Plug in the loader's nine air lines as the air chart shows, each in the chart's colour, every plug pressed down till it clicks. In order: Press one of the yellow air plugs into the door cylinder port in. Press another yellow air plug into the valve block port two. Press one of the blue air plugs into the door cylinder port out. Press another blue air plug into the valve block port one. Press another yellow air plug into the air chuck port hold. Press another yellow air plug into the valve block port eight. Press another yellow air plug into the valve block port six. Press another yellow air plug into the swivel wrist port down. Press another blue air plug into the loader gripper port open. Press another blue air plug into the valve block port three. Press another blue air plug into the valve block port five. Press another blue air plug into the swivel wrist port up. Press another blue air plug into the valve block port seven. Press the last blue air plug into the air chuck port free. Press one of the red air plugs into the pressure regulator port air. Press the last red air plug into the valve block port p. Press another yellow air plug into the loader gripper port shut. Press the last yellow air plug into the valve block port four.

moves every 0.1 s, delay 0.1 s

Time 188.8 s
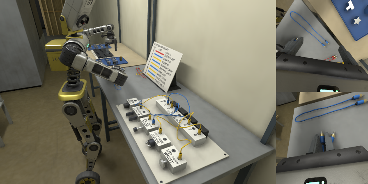C529 R440652591467559574591500541018e472606481 L439610635500600500553500585110e370572644

hold
hold
hold
hold
hold
hold
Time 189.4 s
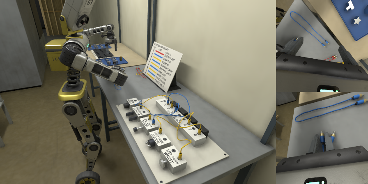C529 R440652591467559574591500541018e472606481 L439610635500600500553500585110e370572644

R500501499
R501502497500500500482
hold
hold
hold
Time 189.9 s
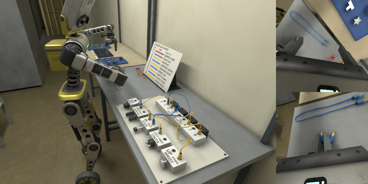C529 R440652591467558574591500541011e472606480 L439610635500600500553500585110e370572644

R501501499
R501494499
R501484499
R501469497
R502463494e512481494
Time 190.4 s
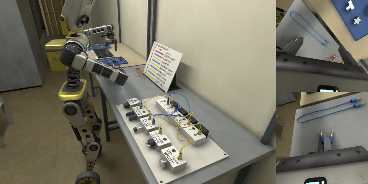C529 R441647590467559574591500541011e473605480 L439610635500600500553500585110e370572644

R502475496
R501492499
R500499500
hold
R501498499
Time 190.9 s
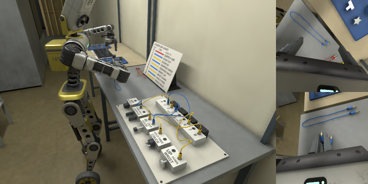C529 R441638588467559574591500541011e476600478 L439610635500600500553500585110e370572644

R505491493500499497500
R510481485500499494500
R517474474499498491500
R523472466498497488500e515468470
R526474462498496486500e513466466
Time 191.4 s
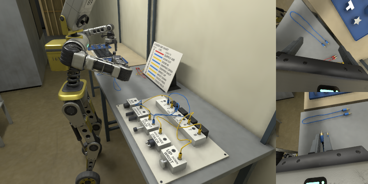C529 R447629580472563573590490543011e480594472 L439610635500600500553500585110e370572644

R527477460498496486500e509468462
R528481458497496486500
R529484456497496486500
R530487455497495487500
R530489455496495487500
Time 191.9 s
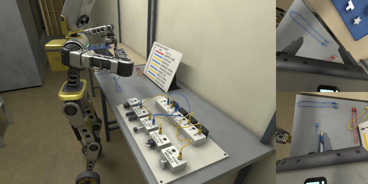C529 R463618557485572568581469550011e483578451 L439610635500600500553500585110e370572644

R530491455496495487500
R531493455495495487500e486483461
R531494454495495487500e483484462
R531495454495495487500
R531495454495494487500
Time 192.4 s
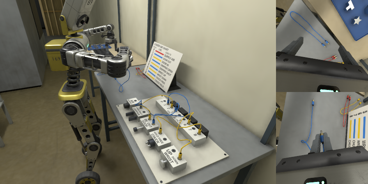C529 R479614532498579561566455560011e476569428 L439610635500600500553500585110e370572644

R531496454494494487500
R532496454494495487500
R532496455494495488500
R532496455493494488500
R533496455493494488500e481495483
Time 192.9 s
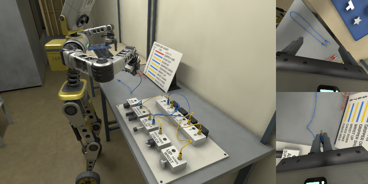C529 R496611506511584553547448571011e464567411 L439610635500600500553500585110e369572644

R533496455493494488500e483495486
R533496456492494489500e485498487
R534496456492494489500e487499490
R534496456492494489500e489498492
R534496456491494489500
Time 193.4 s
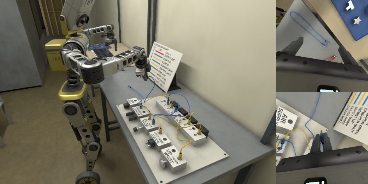C529 R515609482524587543527451583011e455565404 L439610635500600500553500585110e369571644

R535495457491494489500
R536496457491494489500
R536497457491494489500
R536497458490494490500
R537497458490494490500
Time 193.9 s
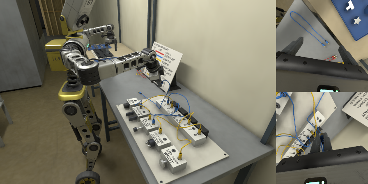C529 R534607458537587533508462592011e452565402 L439610635500600500553500585110e370572644

R537499458490494491500e506498505
R536502458490495491500e508498506
R536506459489495491500e510500508
R534513461488494491500
R528527469489494491500
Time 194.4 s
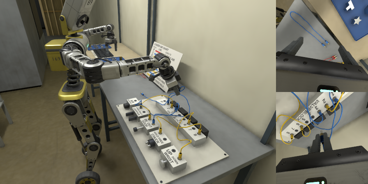C529 R554608435548585520492481598011e457565405 L439610635500600500553500585110e370572644

R519540479489495492500
R511543488490496493500
R505538496493497495500
R501530499496498497500
R500521500
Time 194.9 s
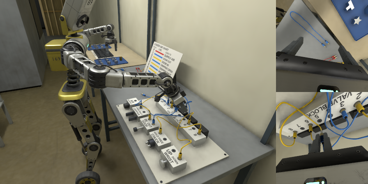C529 R561628426557582511483499599011e460572408 L439610635500600500553500585110e370572644

R500511501
hold
hold
hold
hold
R500507500
